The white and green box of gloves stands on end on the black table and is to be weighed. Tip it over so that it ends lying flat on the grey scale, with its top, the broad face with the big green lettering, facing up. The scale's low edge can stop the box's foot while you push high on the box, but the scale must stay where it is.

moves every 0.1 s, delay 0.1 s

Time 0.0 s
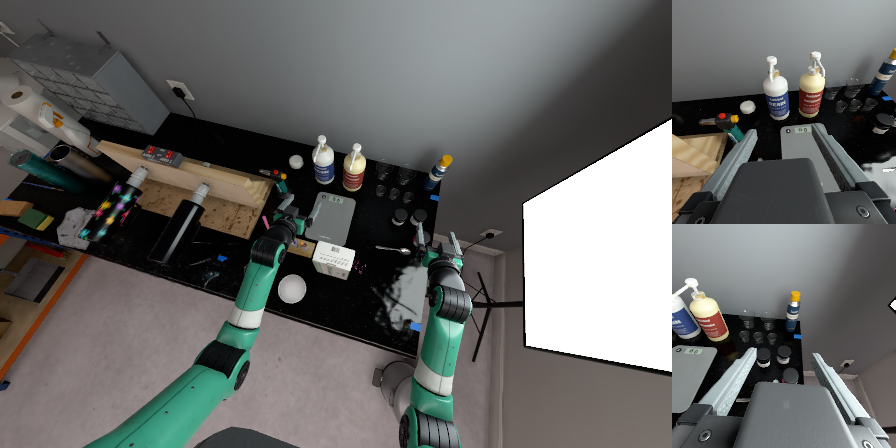C569 R573656303524554581596500472080e541628195 L478662331524554581596500472080e446628222

hold
R494505496499498500500
R485512489498496501500
R473523479496493501500
R464531470495490501500
R457538463494487501500
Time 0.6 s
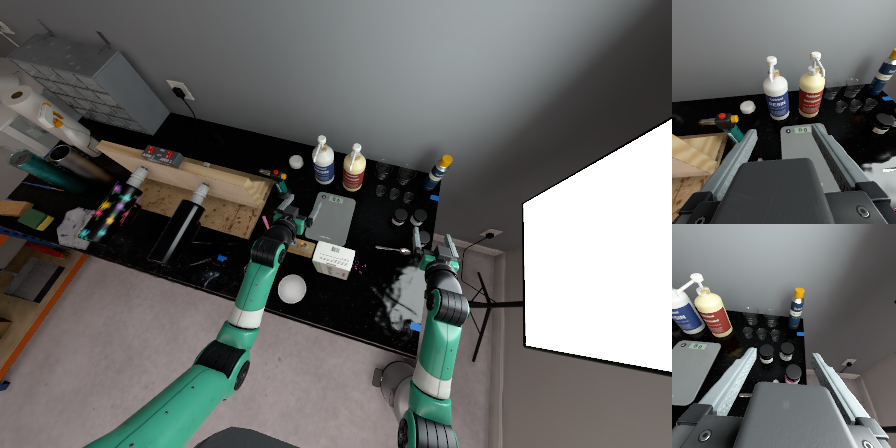C569 R570659300521556580597500475080e540629192 L478662331524554581596500472080e446628222

R454541460493486501500
R452542458493485501500
R452542457493485501500
R451542457493485501500
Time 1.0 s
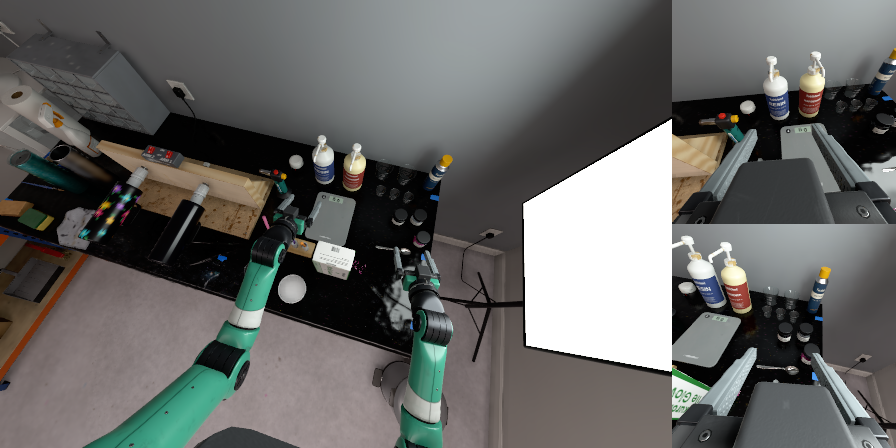C569 R557670289510561579599500488080e537631181 L478662331524554581596500472080e446628223

R451542458493485501500
R449543460493485500500
R448543463494486500500
R445543468495487500500
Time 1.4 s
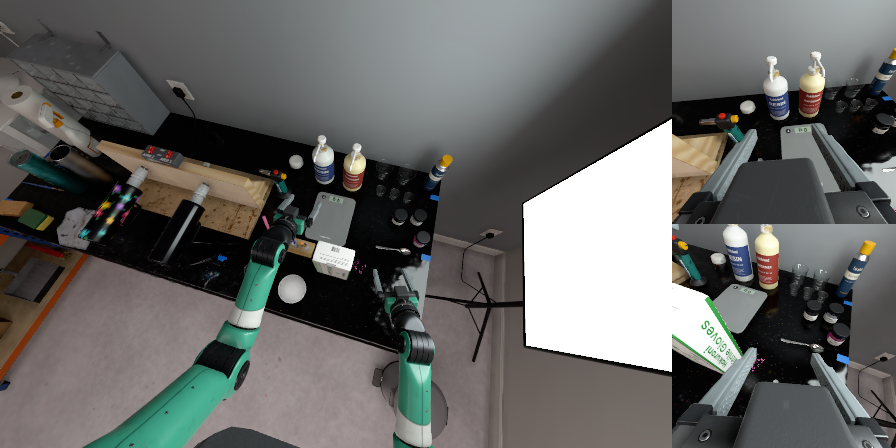C569 R542683276497567574600500504080e535632170 L478662331524554581596500472080e446628222

R443543474495488500500
R442542482496490500500
R442540491497492500500
R447534498498495500500
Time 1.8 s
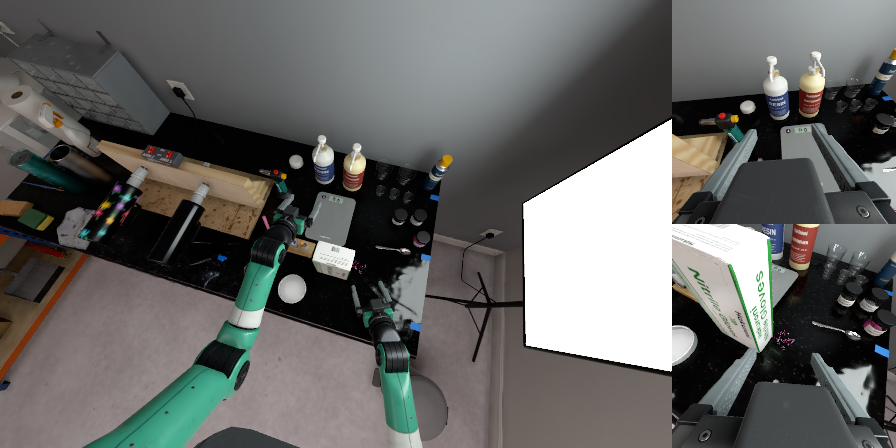C569 R525697267489571570599500516080e535632167 L478662331524554581596500472080e446628223

R455527503
R468517504
R481509503
hold
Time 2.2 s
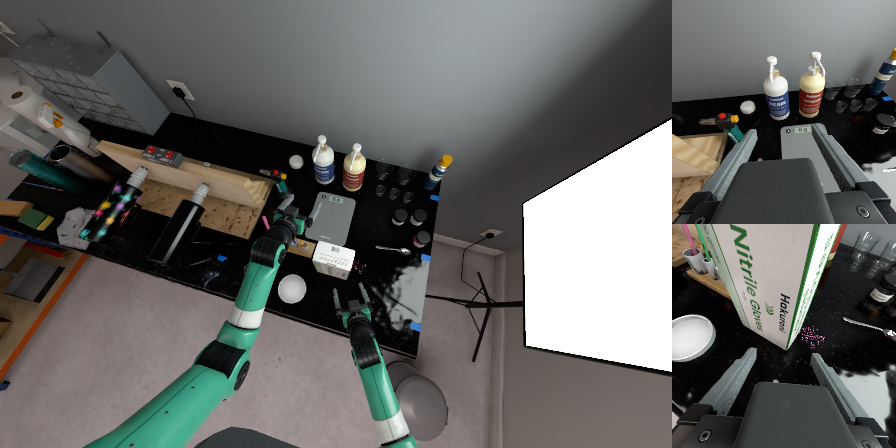C569 R510706267486572568598500520080e534632174 L478662331524554581596500472080e446628222

hold
R499500500500499500500
hold
hold
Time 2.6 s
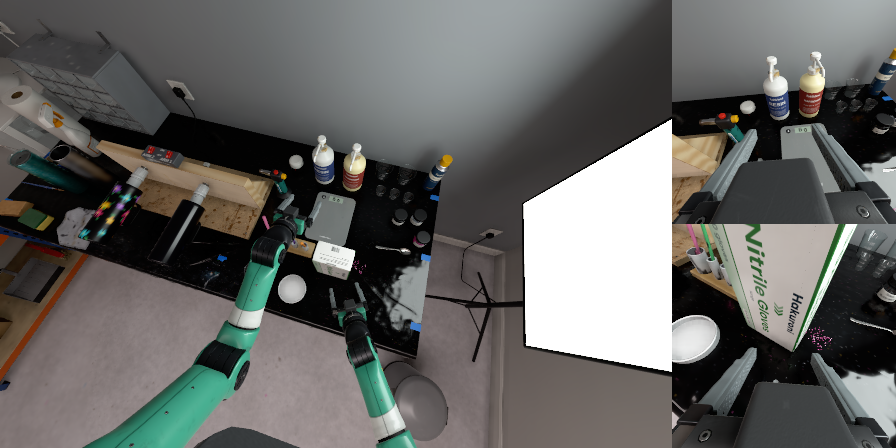C569 R508707267486572568598500521080e534632175 L478662331524554581596500472080e446628222

hold
R500500503
R497500514
R494500526
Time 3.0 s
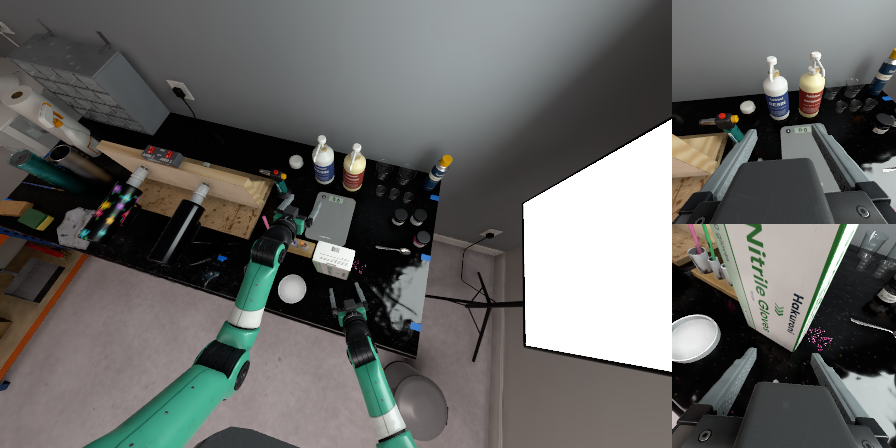C569 R508707268485572568598500521080e534632175 L478662331524554581596500472080e446628222

R492499535
R492499537
R492499535
R492499532
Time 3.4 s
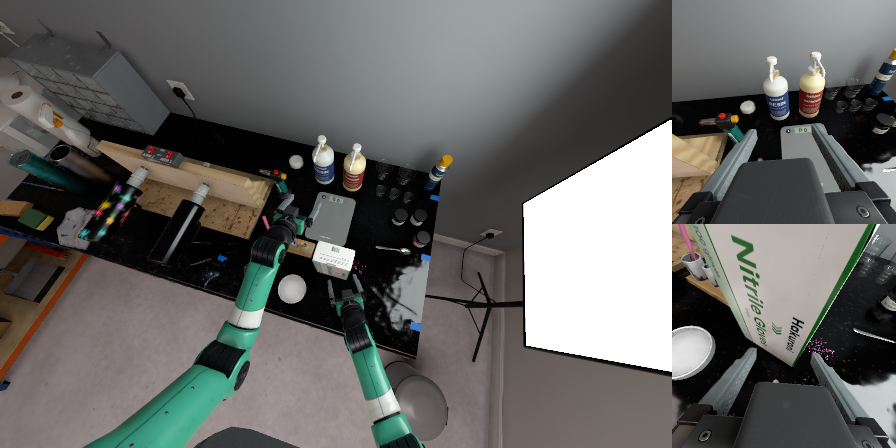C569 R506707276485572568598500521080e531631184 L478662331524554581596500472080e446628222

R492500529500499500500
R493500528
R493500528500498500500
R494499526
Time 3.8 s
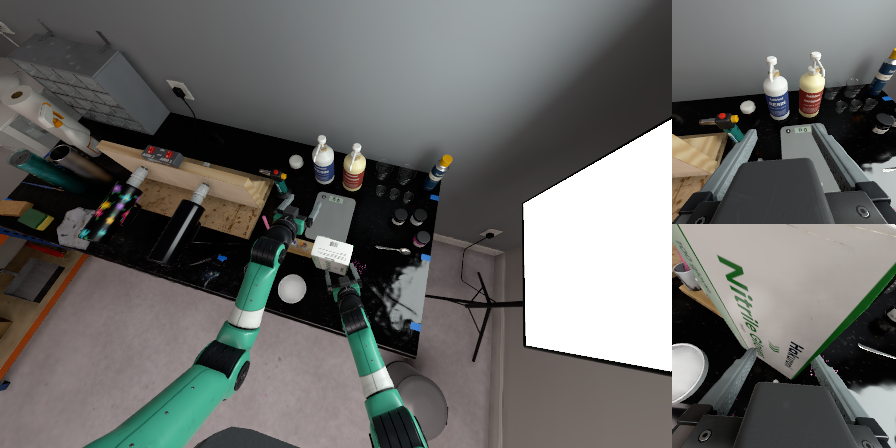C569 R504707286485572568598500522080e528628195 L478662331524554581596500472080e446628222

R495499519
R497499511500499500500
hold
hold
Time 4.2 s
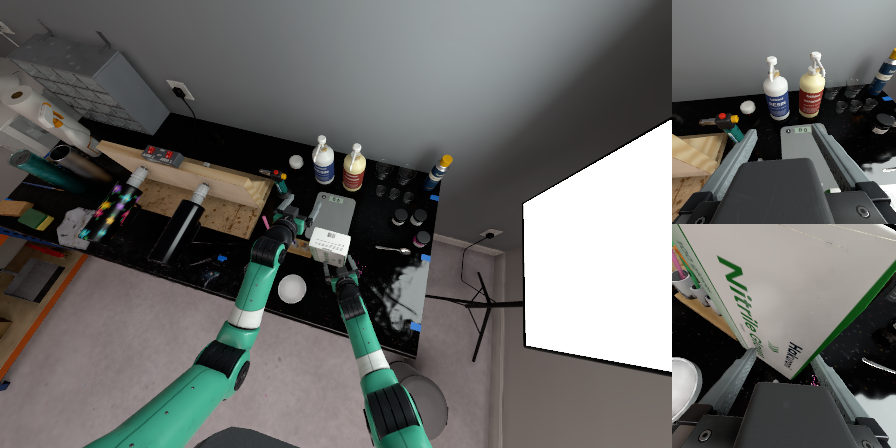C569 R502707292484572568597500523080e525624204 L478662331524554581596500472080e446628222

hold
hold
R502490494
R505477487501501501500
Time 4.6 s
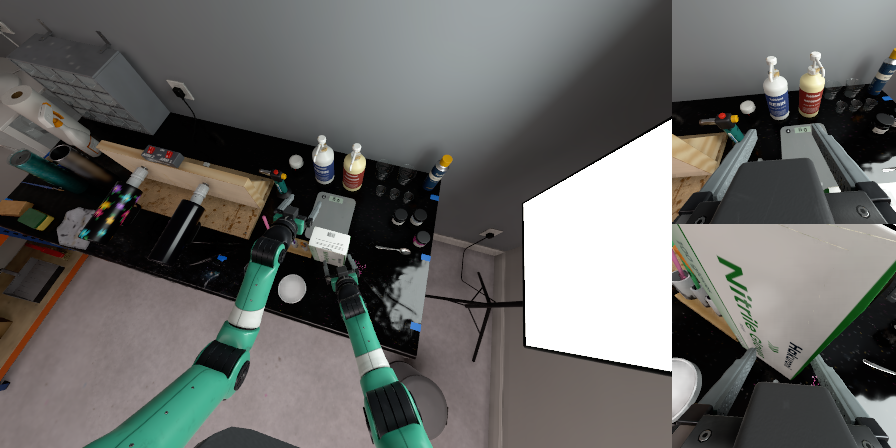C569 R502707292484572568597500524080e525624205 L478662331524554581596500472080e446628222

R506460483
R505447484502501501500
R503440493503500501500
R503441501504500501500
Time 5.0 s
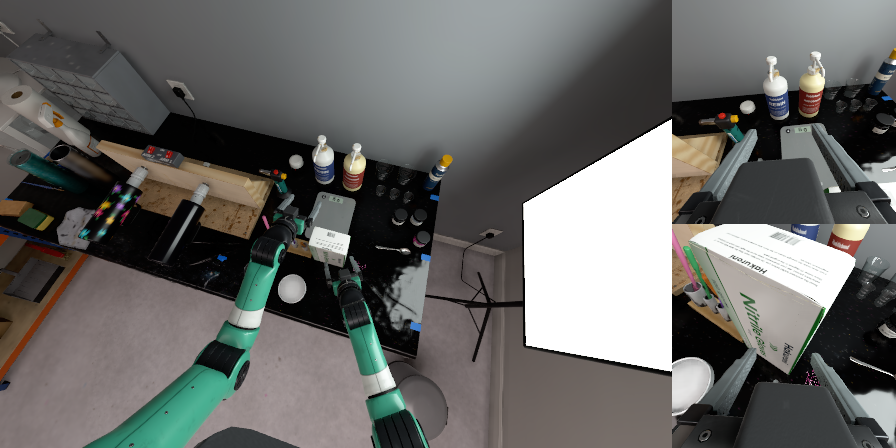C569 R504695288484571569597500523080e529629193 L478662331524554581596500472080e446628223

R504455511
R506471519
R506485525
R507494526502500500500
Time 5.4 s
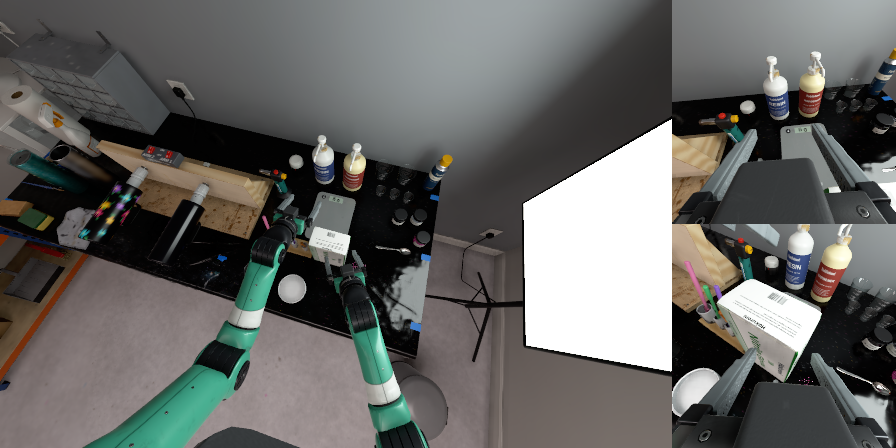C569 R505682291483569571597500523080e530630189 L478662331524554581596500472080e446628222

R507498526
R507500526
R508500526
R507500526
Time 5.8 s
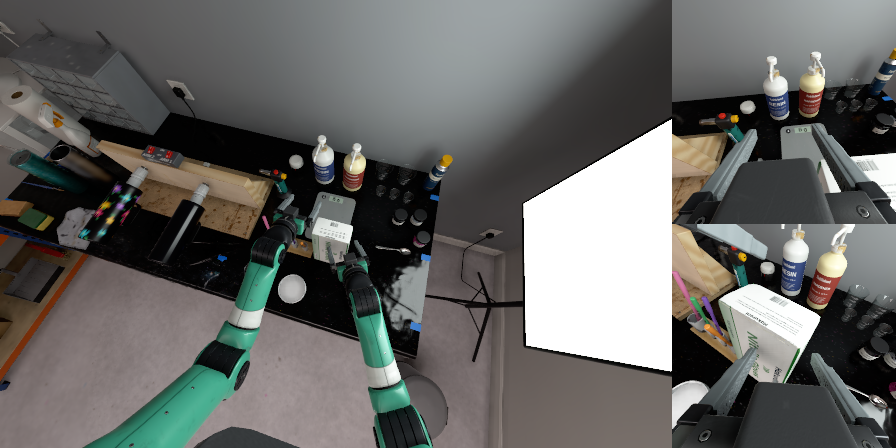C569 R507681299483568572597500523080e530628195 L478662331524554581596500472080e446628222

R507500524501500501500
R507500522
R505500516
hold
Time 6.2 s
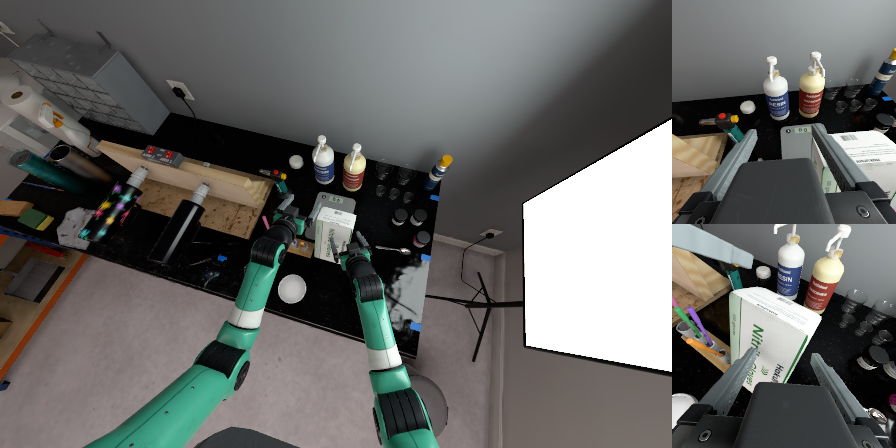C569 R509681307483567572597501523080e530625203 L478662331524554581596500472080e446628222

R501500504
hold
hold
hold
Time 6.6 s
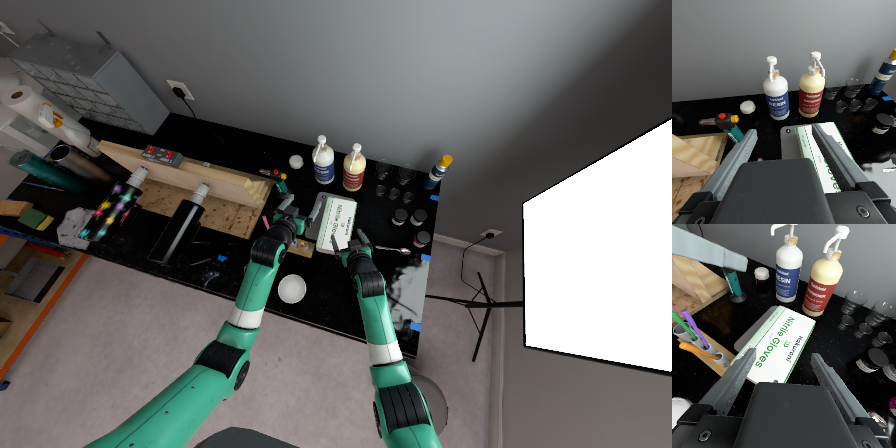C569 R510681308483567572597501523080e530624205 L478662331524554581596500472080e446628222

R503496489
R505492477
R509488462
R510485455
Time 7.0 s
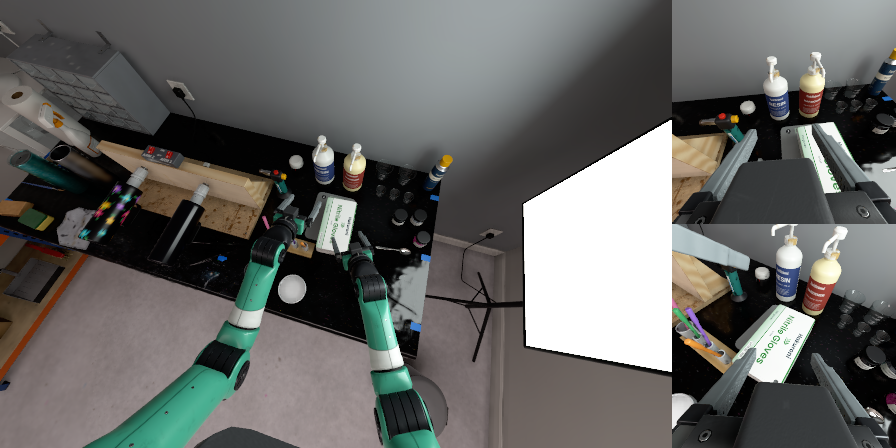C569 R511680305483567572597501523080e530625202 L478662331524554581596500472080e446628222

R510485457
R508488464
R506492477
R503496487
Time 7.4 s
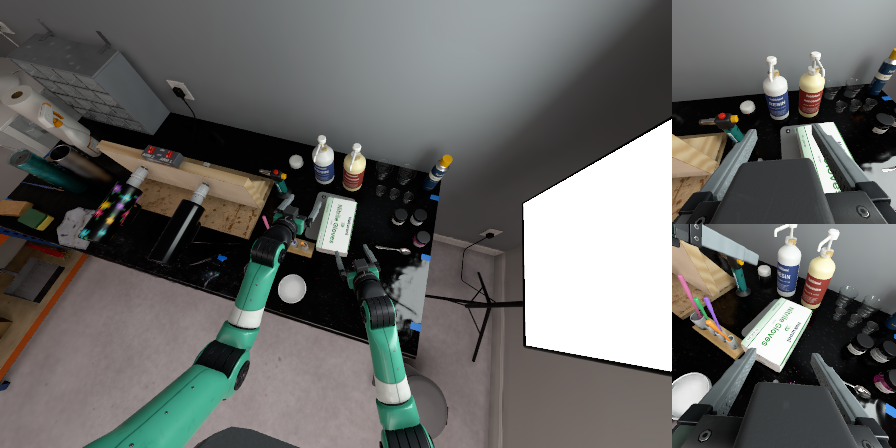C569 R513676292483567572597501523080e532630188 L478662331524554581596500472080e446628223

hold
hold
hold
hold
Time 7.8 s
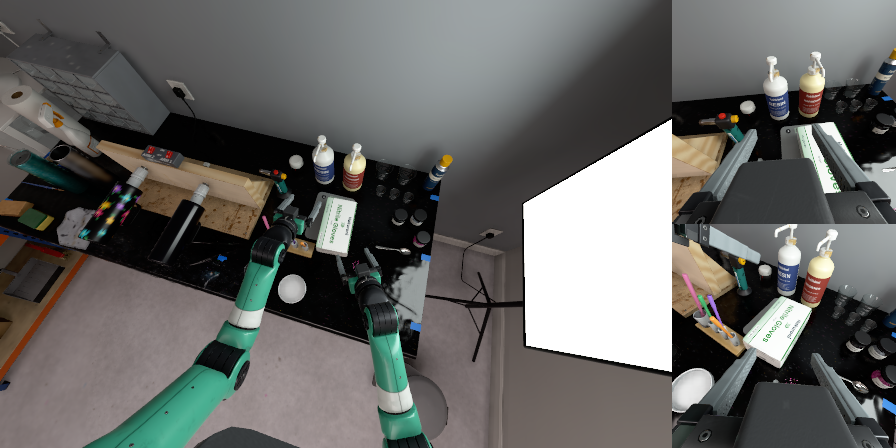C569 R514675290483567572597501523080e533631185 L478662331524554581596500472080e446628222

hold
hold
hold
hold
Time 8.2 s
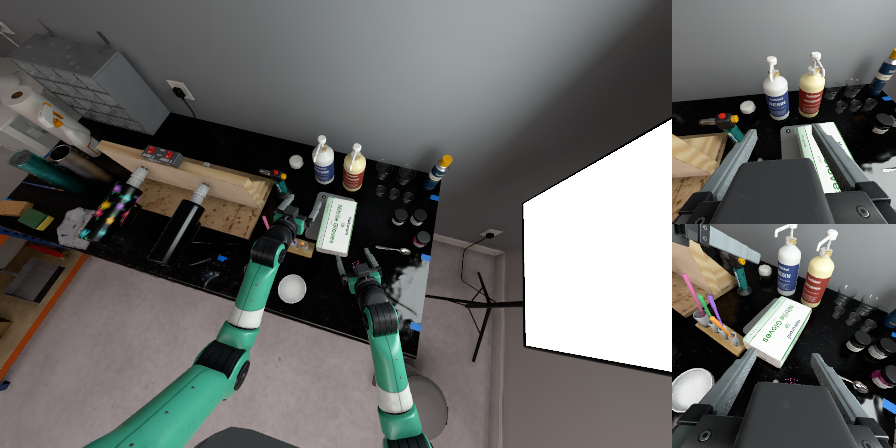C569 R514675290483567572597501523080e533631185 L478662331524554581596500472080e446628222

hold
hold
hold
hold
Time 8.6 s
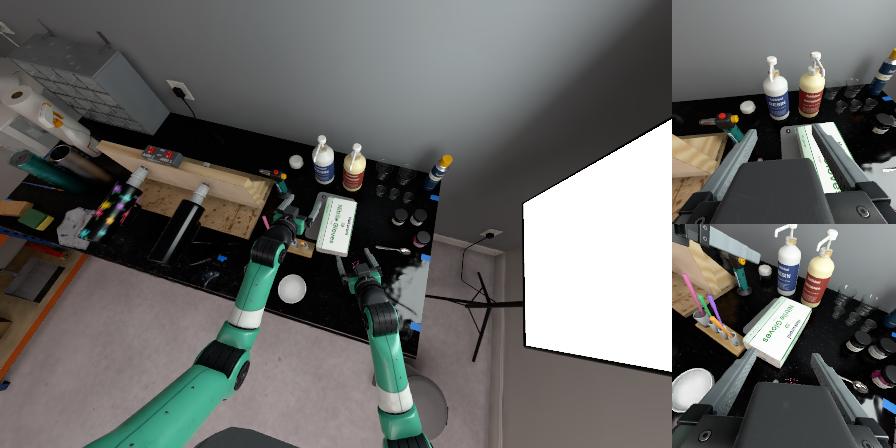C569 R514675290483567572597501523080e533631185 L478662331524554581596500472080e446628222

done
